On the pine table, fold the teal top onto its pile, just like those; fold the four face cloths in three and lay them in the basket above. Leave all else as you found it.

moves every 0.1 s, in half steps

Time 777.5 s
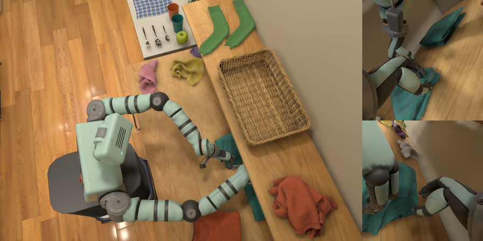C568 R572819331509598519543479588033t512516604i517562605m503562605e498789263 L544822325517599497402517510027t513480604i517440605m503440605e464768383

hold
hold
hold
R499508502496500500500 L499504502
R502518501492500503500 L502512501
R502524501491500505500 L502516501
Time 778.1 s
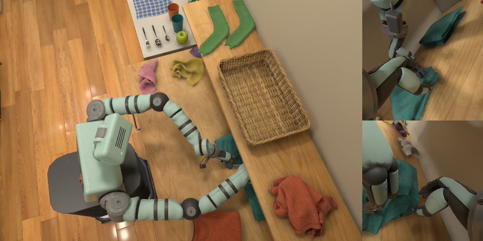C568 R573822331508598516543482589033t512516604i517562605m503562605e498789266 L545824325517599497402517510027t513480604i517440605m503440605e464769382

R499524502492500503500 L499516502
R496520500 L497514501
R494516499 L497512501
R494512499 L497510501
R496508500 L497508501
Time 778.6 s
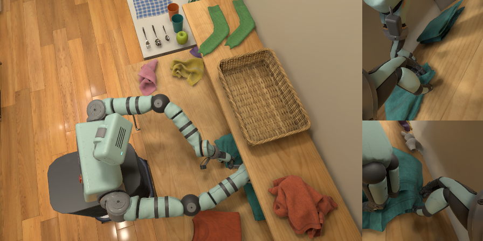C568 R573828331506599513543486589033t512516604i517562605m503562605e498791269 L545828325517598497402517510027t513480604i517440605m503441605e465772382

R496504500 Li500501501
Lm500500501
Rt501500501
Rt501499501
Lt499501501
L497504501500500500500m501500501
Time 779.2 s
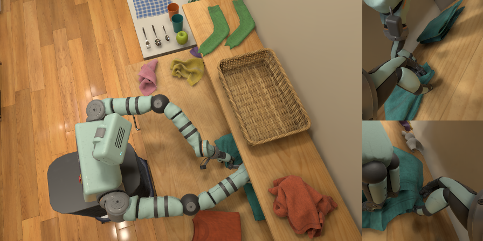C568 R573828331506599513543486589032t512517604i517562605m503562605e498791270 L545829325518598497402518510026t513480604i517441606m503441605e465772382

hold
Ri501500500 Li501500499
hold
Rt502498500
Rt502498501i500499501 Lt499502500
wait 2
Lt499502500
Rt502497500 Lm499500500
Ri500500499 Lt499503500
hold
Ri499500499
hold
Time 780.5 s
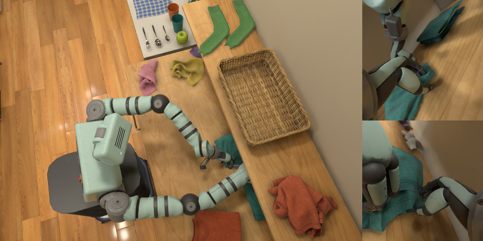C568 R573828331506599513543486589032t512517604i518562605m503562605e498791270 L545829325518598497402518510026t513480604i518441605m503441605e465772382

Rt502497500e499488506
Re499478506 Li499500501
Ri500501500e501478507
Re501480507 Lm501500501
R496502500e500480509
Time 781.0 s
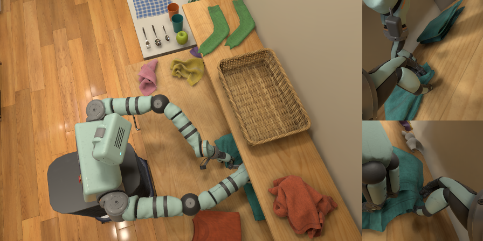C568 R573828331506599513543486589033t513517604i517562605m503562605e498785270 L545829325518598497402518510027t513480604i517441606m503441605e465772382

Rt501500500e501482512 Lt499503501
Rt501506500i500496500m500498500e500484515 Lm500499500
Rt501512498i500492499m501496499e499486517 Li500500499
Rt501513498i500491499m501495499
Rt501508498i500494499 Li501500499
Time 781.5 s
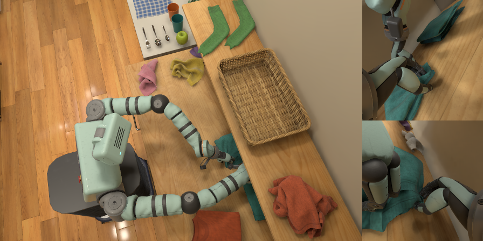C568 R573828331506599513543486589017t513527602i517555604m504558604e498779271 L545829325518598497402518510027t513480605i517441605m504441605e465772381

Rt500502500i500498500
Rt500498501m500498500 Li500500501
Rt500497502i500500501
Rt500496501i500501500
Rt500498501i501500500m500499501
Rt500498501
Rt500498501
R496500500503500499500 Li500500499m500500501
R496500500511500496500
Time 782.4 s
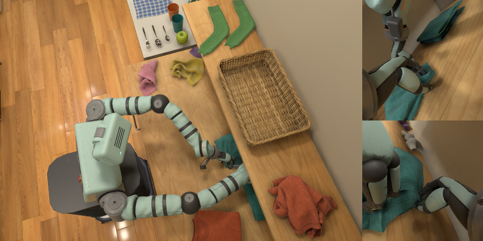C568 R573828331506599514543485589017t513526604i518555605m504555605e498779270 L545828325518598497402518510027t513480605i518441605m503441605e465772382

R494502499517500492500
R495502497518500490500e501526463 Lm500499501
R496504498515500491500
Lt500504500i500500501
hold
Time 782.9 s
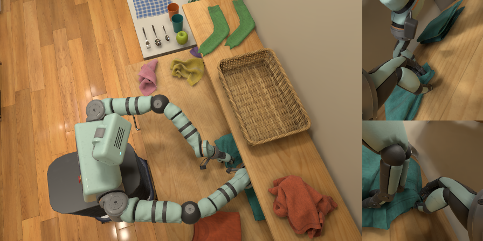C568 R573828331513596526542471586016t513526604i518555605m504555605e498782262 L545828325518598497402518510027t512480605i518441605m503441606e465772382

R498504504502500501500
Lm500499500
hold
hold
R497506503506500496500t500499500i499499500m500499500 L499504502499500497500t500500501i500504499m500503500
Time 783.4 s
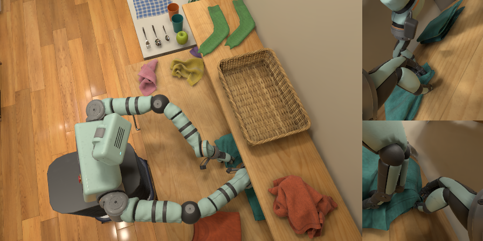C568 R573828331513595527542470586016t513526604i518555605m504555605e498783262 L545829325518598497402518510027t513481604i518441606m503441605e465772382

R497506505514500493500t501507498i499494499m500496499 L499504502499500493500t500496500i500506499m500505500
R498508504516500494500t502516495i499488497m500493498e499542488 L502506501500500491500i500506500
R500508504514500493500t502521492i500485495m500492497e498544490 L504508502499500488500t500494500m500505500
R500504504515500491500t502517493i500487495m500493497 L502508501500500487500t500495500i500504500m500505500
R498504504515500491500t502515493i499486495m500494498 L501508503498500486500i500506500m500505500
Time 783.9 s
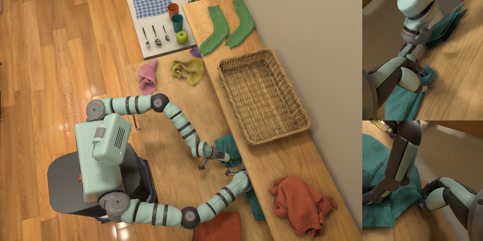C568 R573829332519590540539456581001t514536601i518550604m504549603e497790257 L546828324528596496405528510014t513475604i518448605m503447605e465772383

R499502502511500496500t502515493 L501508503497500483500t500496500m500505500
R499502502t502515493i499485494m500494498 L502508501498500481500t500496500i500506500m500505500
Rt502516493i500484494m500494498 L504510502499500478500i500507500m500505500e501516503
Rt502517492 L501510503497500477500t500497500i500507499m500506499e502522505
Ri498483493m500493497 L500510500497500479500t500497501i500508498m500506500
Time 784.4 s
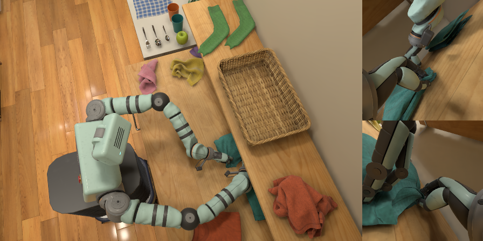C568 R574829332520588543539453579000t514537602i519550605m504548604e497792256 L547828324546589494412546509004t513470604i518455606m503453606e465774386

L502512501498500479500t500501500i500506498m500506499
L504512502499500484500i499503499
R499502502 L506512501499500488500t501490497i498510497m501506497
L504512500499500493500t502480492i498516493m501508495
Rt503517492 Lt503473488i498521490m501511494
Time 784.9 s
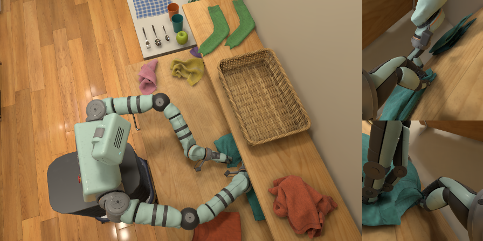C568 R573829333520588543539453579000t512537601i514550605m503548604e497792256 L548829324556583493418556508001t513469604i517455606m503454606e465779387

hold
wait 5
L502508501
R500496500 L502502501
R501488498 L503496499
R499482497e501504503 L503488499
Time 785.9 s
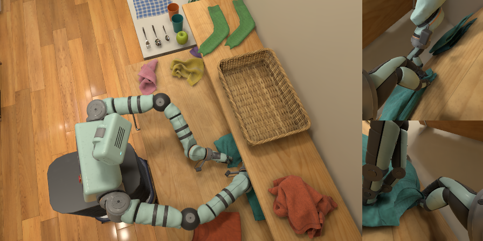C568 R574828332520588543539453579000t512537602i514550605m503548604e497792256 L549828324556583493418556508001t513468604i518455606m503454606e465779387

R497476497e501504503 L499480497
R495474497e500502504 L496476498
R495474497e501500507 L496476500
R496478498e500502509 L496478498
R496482498e502504510 L498482499
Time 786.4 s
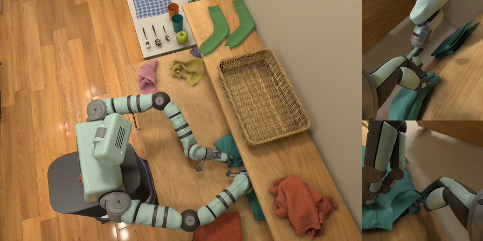C568 R574822331520588543539453579000t512537602i514550605m503548604e496791254 L549823323556583493418556508001t513468604i518455606m503455606e465776387

hold
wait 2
L497496501
hold
hold
R497496501
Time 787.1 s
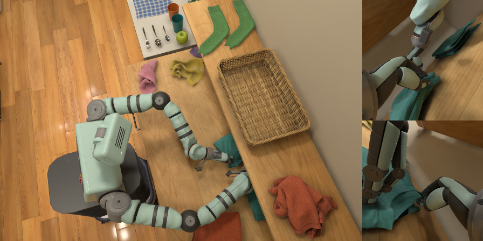C568 R574822331520588543539453579000t512537602i514550605m503548604e496791254 L549822323556583493418556508001t513468604i518455606m503455606e465775387

hold
hold
R496492505496506500500
R495490506492512503500
R496488509489516506500
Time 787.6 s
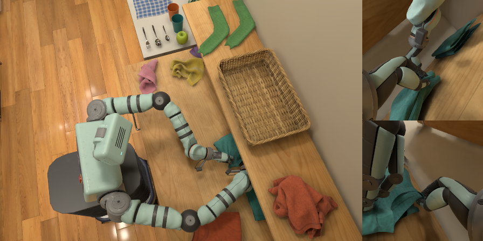C568 R574821332521590539543455579000t512537602i514550605m503548604e497788254 L549822323556583493418556508001t513468604i518455606m503455606e465775387

R495488511488518508500
R494488513488520508500
R493488515488522508500
R493488515488522508500
R492490516489524510500
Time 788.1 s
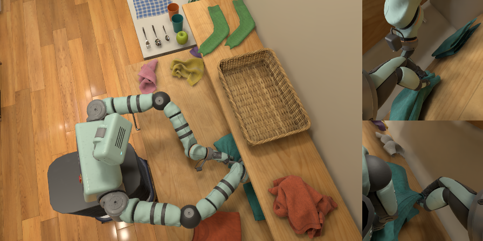C568 R574819335520595525560468573000t512537602i514550605m503547604e497775258 L549822323556583493418556508001t513468604i518455606m503455606e465775387

R492494516489526510500
R492494518489528510500
R488494521491530511500e492460560
R486496522491530511500m501493497e490466564
R484496521491530511500t504518491
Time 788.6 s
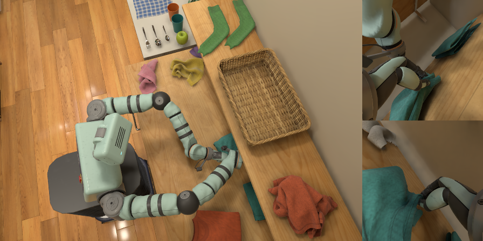C568 R572819339515598511580481557000t512536602i514550605m504547604e494762271 L549822323556583493418556508001t513468604i518455606m503455606e465775387

R484498521492530512500i502483493
R486498520493526510500
R487500518494522508500
R488502517497516507500t504519491
R491506514497510505500
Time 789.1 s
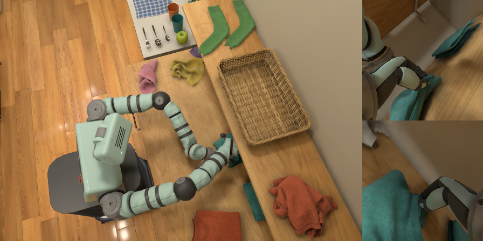C568 R569820344507600504592492538000t512536602i513549605m504547604e492759283 L549822324556583493418556508001t513468604i518455606m503455606e465775387

R493512510498504504500
R494516508499502502500
hold
R496500500
R496498500500500500500
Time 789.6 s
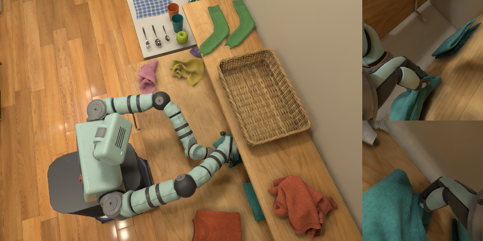C568 R569823345505600502593494536000t511536602i513549605m504547604e492761285 L549822324556583493418556508001t513468604i518455606m503455606e465775387

hold
hold
hold
R497498501t504519491
R499498502t503510496i503489496m500498499
R499498502t502494501i503501500m499507501
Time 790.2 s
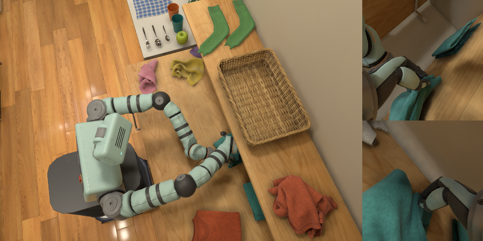C568 R569823346505600502593494536001t512535602i515549605m504548604e493762286 L549822324556583493418556508001t513468604i518455606m503455606e465775387

R499498502t501485502i502510500m499512501
R501498503t501483502i502512501m500512501
Rt501485501i502513501m500507501
R498498499t501489500i502506500
Ri500501500
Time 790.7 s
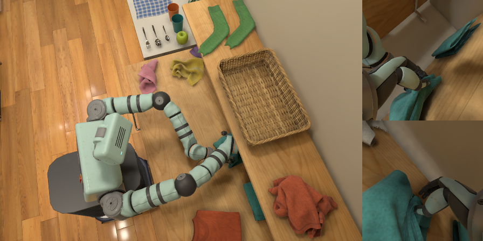C568 R570823346505600502593495536031t513516604i518562605m503560605e493763287 L549822323556583493418556508001t513468604i518455606m503455606e465775387

Ri500498500
hold
Rt501499501i500499500
Rt501501501
Rt501502501
Rt501502501
R496496500t500502500
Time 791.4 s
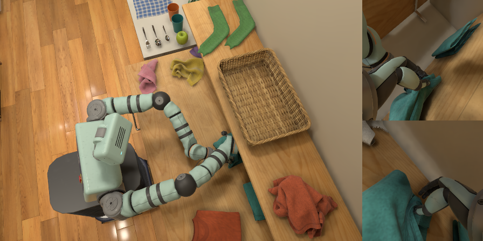C568 R570823346505600502593494536031t513516605i518560605m503560605e493763287 L549822323556583493418556508001t513468604i518455606m503455606e465775387

Rt500502500
R496492500
R496480500t500502500
R496468498499502502500
R496464498
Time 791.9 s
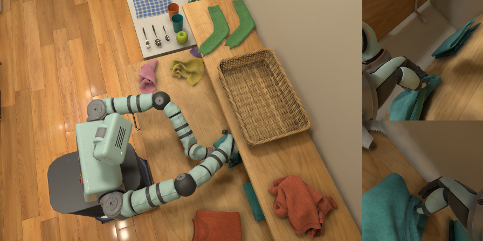C568 R571819346504600502593495535028t513519605i518560605m503560605e492762287 L549822323556583493418556508001t513468604i518455606m503455606e465775387

R496468498499502502500
R497478497
R500488491499504502500
R507494481
R510498469499504502500
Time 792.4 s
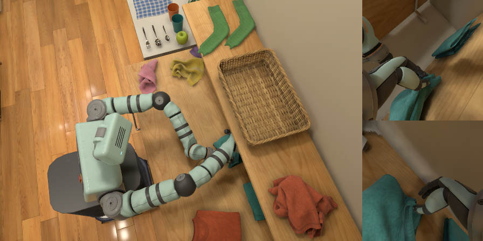C568 R572815343502600502594497533028t513519605i518560605m503560605e492762286 L549822323556583493418556508001t513468604i518455606m503455606e465775387

R514500460499506502500
R516502455500506500500e506510492
R515502454500506500500e505510489
R510500463498506499500
R503500479
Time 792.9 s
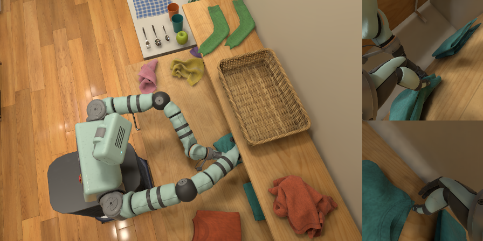C568 R577816332502600501596498527028t513519605i518560605m503560605e493762281 L549822323556583493418556508001t513468604i518455606m503455606e465775387

R498500495
hold
hold
R494496499
hold
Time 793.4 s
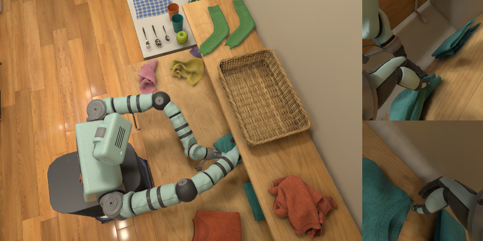C568 R577816332502600501596498527028t513519605i518560605m503560605e494763281 L549822323556583493418556508001t513468604i518455606m503455606e465775387

hold
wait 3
R501500489
R507506479501500498500
R511510476
R510512478501500498500
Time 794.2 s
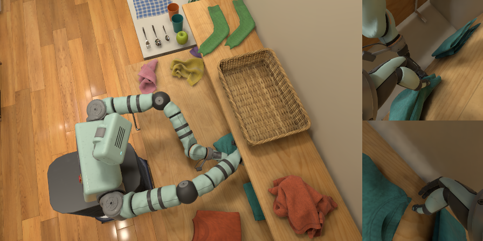C568 R579818329502600501596497528028t513519605i518560605m503560605e494764280 L549822323556583493418556508001t513468604i518455606m503455606e465775387

R506516483
R503516488
R500520496
R495526502
R492518507
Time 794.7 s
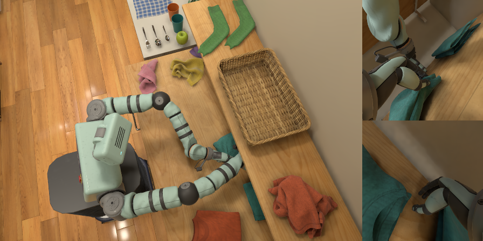C568 R581824326503600502596497527028t513519605i518560605m503560605e495769279 L549822323556583493418556508001t513468604i518455606m503455606e465775387

R491508511
R489502519
R486500525
R487498523
R490498517
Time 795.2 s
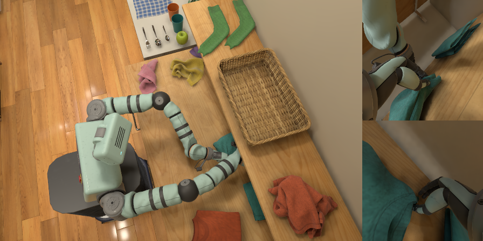C568 R580827331503600501596497527028t513519605i518560605m503560605e495770283 L549822323556583493418556508001t513468604i518455606m503455606e465775387

R491502509
R493504501
R494508499
R494510499
hold
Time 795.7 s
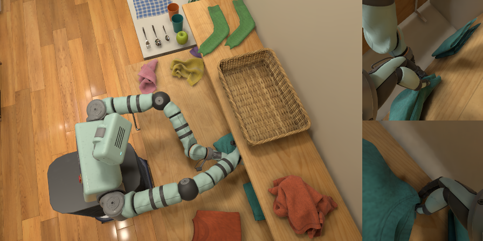C568 R580829332503600501596497527027t513520605i518560605m503560605e495772283 L549822323556583493418556508001t513468604i518455606m503455606e465775387

R496504500t500499500
hold
hold
R494504499t501502500i500498500m500497500
R490504498499500502500t501505500i500495500m500495500
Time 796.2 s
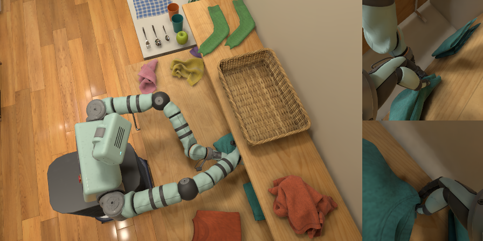C568 R579829332503600501596497527026t512520604i518559605m503559605e495772284 L549822323556583493418556508001t513468604i518455606m503455606e465775387

R490504498m500495500
R490504498499500502500t500504500i500495500m500494500
R490504498498500504500i500495500m500494500
R490504498498500504500t501503500i500495500m500494500
R490504498498500504500i500495500m500494500
